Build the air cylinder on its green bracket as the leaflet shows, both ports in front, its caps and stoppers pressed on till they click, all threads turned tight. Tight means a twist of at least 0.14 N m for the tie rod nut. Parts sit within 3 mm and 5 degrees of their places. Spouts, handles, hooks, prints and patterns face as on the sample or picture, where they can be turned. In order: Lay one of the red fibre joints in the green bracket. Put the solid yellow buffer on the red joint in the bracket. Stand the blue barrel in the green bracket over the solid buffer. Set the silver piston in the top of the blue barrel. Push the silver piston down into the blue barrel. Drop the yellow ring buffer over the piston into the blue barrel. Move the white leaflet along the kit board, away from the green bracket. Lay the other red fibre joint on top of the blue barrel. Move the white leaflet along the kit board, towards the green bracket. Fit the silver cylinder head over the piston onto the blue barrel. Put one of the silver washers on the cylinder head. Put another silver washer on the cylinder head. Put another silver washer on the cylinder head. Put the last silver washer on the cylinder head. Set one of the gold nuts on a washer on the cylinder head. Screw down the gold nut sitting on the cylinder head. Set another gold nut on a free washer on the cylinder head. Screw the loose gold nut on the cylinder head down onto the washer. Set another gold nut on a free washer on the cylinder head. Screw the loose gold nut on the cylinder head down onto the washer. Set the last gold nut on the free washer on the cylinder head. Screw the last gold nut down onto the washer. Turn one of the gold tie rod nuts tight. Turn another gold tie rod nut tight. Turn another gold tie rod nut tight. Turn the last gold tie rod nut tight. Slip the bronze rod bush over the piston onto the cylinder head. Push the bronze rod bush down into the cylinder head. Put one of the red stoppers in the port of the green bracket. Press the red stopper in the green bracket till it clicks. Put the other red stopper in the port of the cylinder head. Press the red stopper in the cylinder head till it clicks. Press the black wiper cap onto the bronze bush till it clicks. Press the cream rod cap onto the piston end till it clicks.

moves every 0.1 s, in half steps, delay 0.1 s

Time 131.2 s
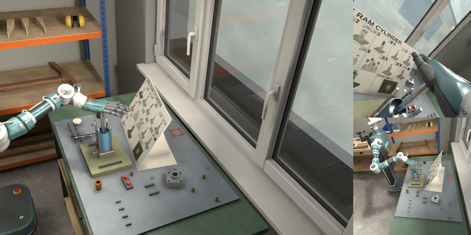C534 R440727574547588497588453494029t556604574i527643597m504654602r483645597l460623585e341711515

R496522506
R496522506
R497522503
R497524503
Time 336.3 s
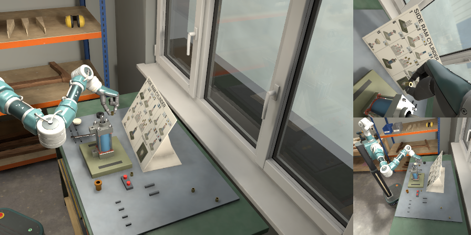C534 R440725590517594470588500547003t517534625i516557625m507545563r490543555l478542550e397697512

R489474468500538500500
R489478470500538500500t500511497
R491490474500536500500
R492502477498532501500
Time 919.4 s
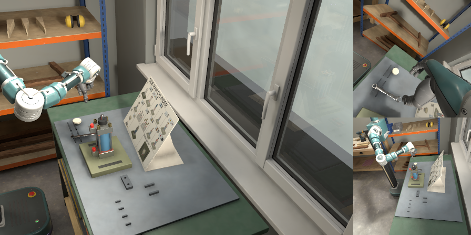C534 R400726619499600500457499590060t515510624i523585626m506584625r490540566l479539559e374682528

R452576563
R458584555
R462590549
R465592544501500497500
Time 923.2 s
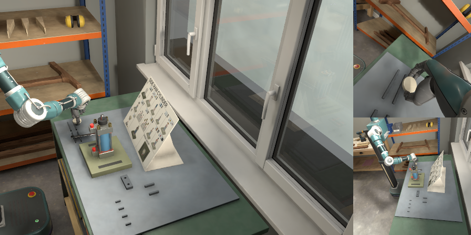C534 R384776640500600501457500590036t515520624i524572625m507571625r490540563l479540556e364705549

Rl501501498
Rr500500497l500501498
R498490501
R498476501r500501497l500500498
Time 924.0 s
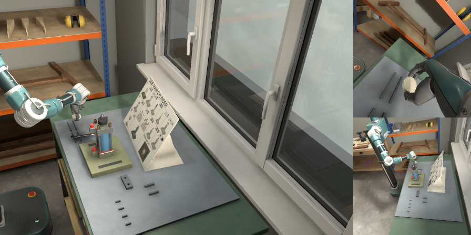C534 R384765639501600501457500590036t515520624i524571625m507571625r490541557l478542552e366702545

R519408470
R531414455t502515498r500501499l500500499e527454455
R543426441
R550436432
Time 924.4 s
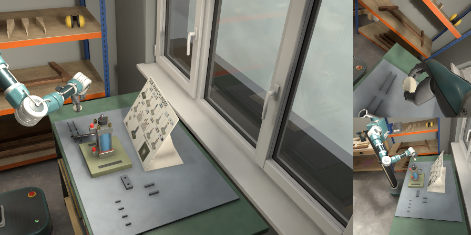C534 R391747630501600501457499590036t516520625i524571625m507571625r490542556l478542551e371693536

R553444427
R553446427
R555446426
R555446426
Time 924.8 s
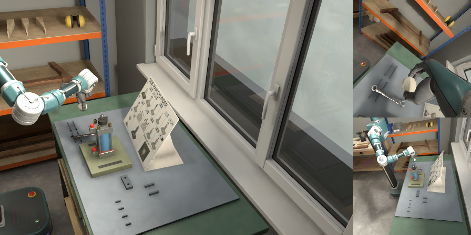C534 R402735614500600501457499590036t516520625i524571625m507571625r490542556l478542551e372684526

R555446426
R555446426
R555446426
R555444426
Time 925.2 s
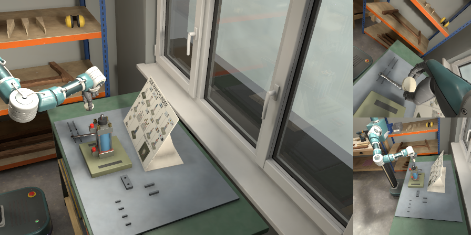C534 R414724598501600502457499590036t516520625i524571625m507571625r490542556l478542551e372675519

R554444424
R554446424
R551448429498500501500
R546454437
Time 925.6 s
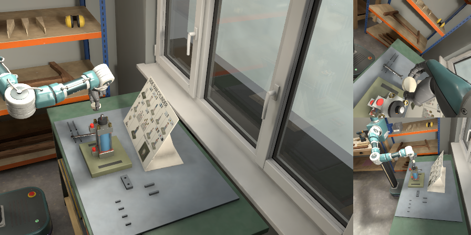C534 R426712582500600502457499590036t516520625i524571625m507571625r490542556l478542551e373669516

R536472451
R521500469
R507512485
R501510496
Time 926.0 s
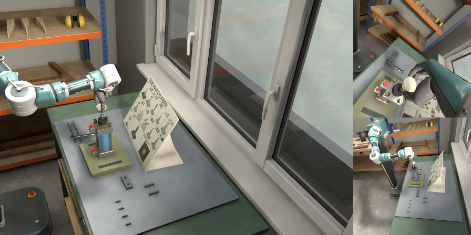C534 R431710574500600501457499590036t516520625i524571625m507571625r490542556l478542551e374667516

hold
hold
Rt500515497r500501500
R496502501499500498500
R496510501501500496500
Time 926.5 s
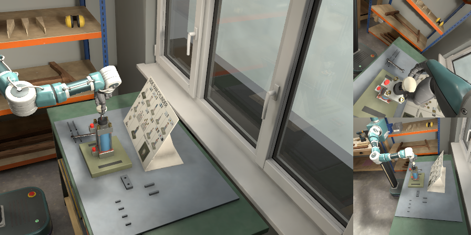C534 R432711574500600501457499590036t516520625i524571625m507571625r490543556l478542551e374667516

R496512501500500494500
hold
R496500501
hold
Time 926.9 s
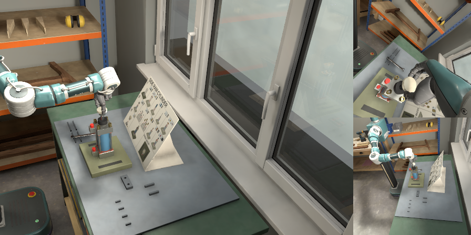C534 R432713574503600501457501590036t515520625i524571625m507571625r490543556l478542551e373668516

hold
R496500501
R496504501
R496506501
R496508501
R496508501e503498501
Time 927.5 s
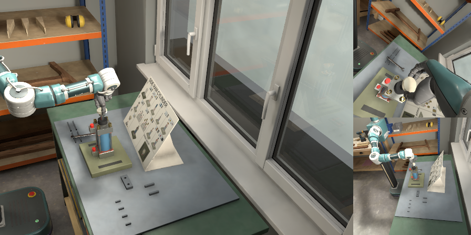C534 R432714574503600501457500590036t515520625i524571625m507571625r490543556l478542551e373668516

R496508501e503498501
R498504501
hold
R496500501
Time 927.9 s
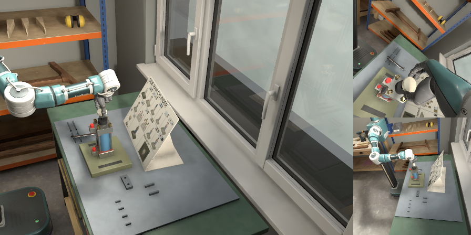C534 R432716574503600501457500590036t515520625i524571625m507571625r490543556l478542551e373668516

hold
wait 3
R496496501t501516497
hold
hold
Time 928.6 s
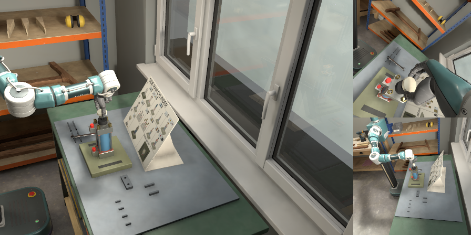C534 R432716574503600501457501590036t515520625i524571625m507571625r490543556l478542551e373668515

hold
R496504501
R496508501
R496508501
hold
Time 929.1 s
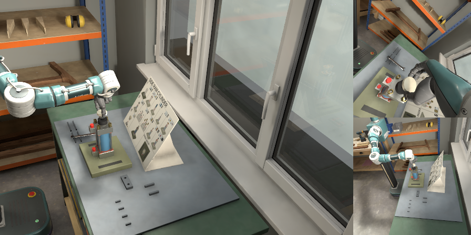C534 R432717574503600501457501590036t515520625i524571625m507571625r490543556l478542551e373668516

hold
Rt503529491i498486497m499487495r500500501l501500501
Rt505545480i497477493m499478491
Rt507552473i497473491m499474488
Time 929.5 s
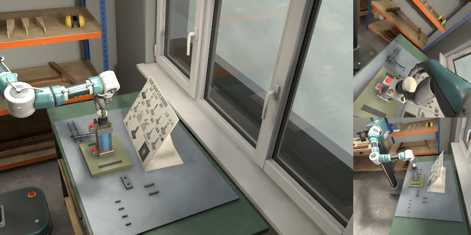C534 R432717574503600501457501590035t516521624i524571625m506571625r490543557l478542551e373668516

Rt507552473i497471490m499473488r500500499
hold
Rl500500499
Rt507552472
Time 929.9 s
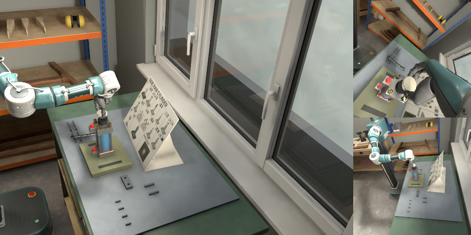C534 R432717574503600501457501590034t516522624i526570625m508571625r490543556l478542551e373668516

R494504502
R494508502
R494512502
R494516502
R496518501
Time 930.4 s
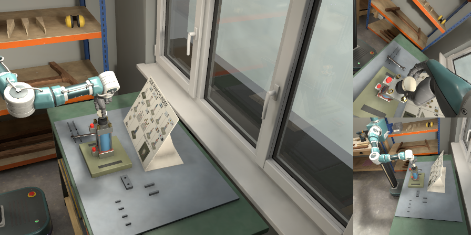C534 R432717574504600501457501590034t515521624i526570625m508571625r490543556l478542551e373668516

R496520501
R494520502
hold
Rt507552473
R494518502499498503500
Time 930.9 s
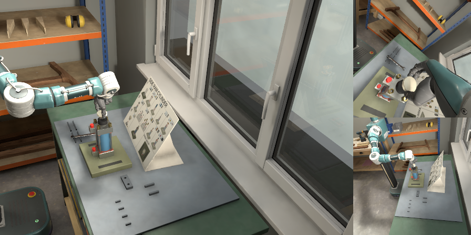C534 R432717574504600501458500591034t515521624i526570625m508571625r490543556l478542551e373669516

hold
hold
R494514502
R494510502
R494506502
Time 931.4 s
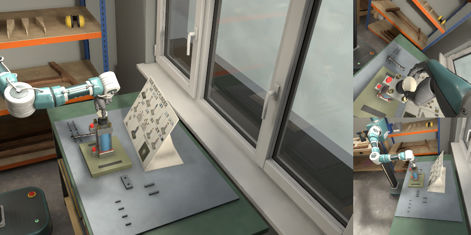C534 R432717574503600501457500590034t515521624i526570625m508571625r490543556l478542551e373669516

R494502502
hold
hold
R494502502t503529491i497485496m498486495
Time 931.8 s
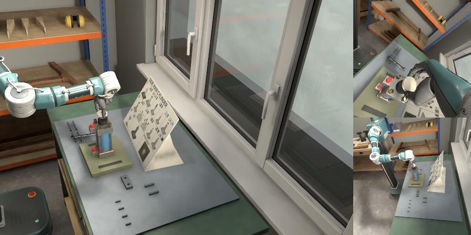C534 R432717574503600501457500590034t515521624i526570625m508571625r490543556l478542551e373669516

R495500504t501500500i500500501m500499500
Rt500499500i500501500m500501500
R496496501t500499500i500502500m501502500
R496482499i500502500m500502500
R498464501t500499500i500503500m500503500
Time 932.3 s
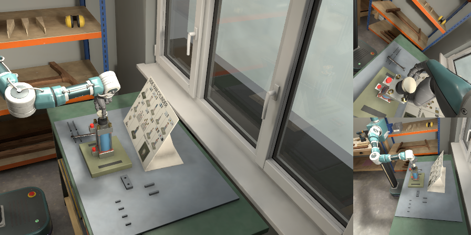C534 R432717574502600501457500590040t514518624i526572626m509573625r490543556l478542551e373668516

R498444501t500493500i499507500m499508500r500499502l500499503
R498432501t500490500i499512500m499512500r500498506
R496438499t501493500i498508500m499509500r500499505l501498506
R496456499t501498500m499503500r500499503
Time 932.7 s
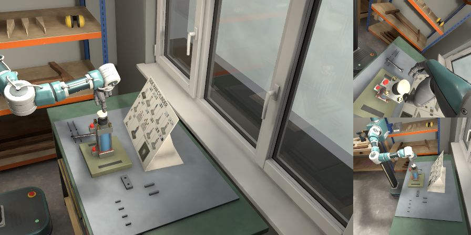C534 R432705574503600501457500590056t514511624i525581626m508582625r490541560l478541553e374665515

R496476501m499499500r500500502l500500503
Rt500501500r500500502l500500502
Rr500500502l500500502
Rr500500502
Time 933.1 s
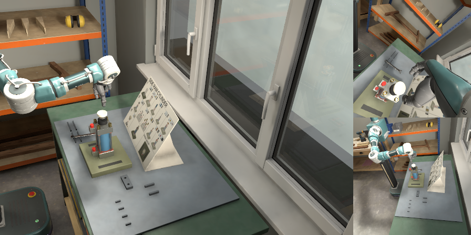C534 R432701574503600501457500590058t515510624i524583626m507583625r490541563l478540558e375664515

Rr500500502
Rl500500501
Rr500499501
Rr500499501
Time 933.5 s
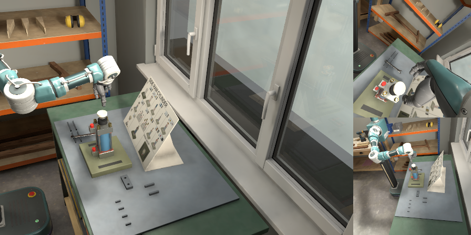C534 R432701574503600501457500590058t515510624i524583626m506583625r490541565l478539559e375664515

hold
hold
hold
hold
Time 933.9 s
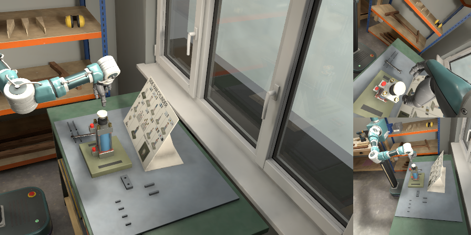C534 R432701574503600501457500590058t515510624i524583626m506583625r490540566l478539560e375664515

done
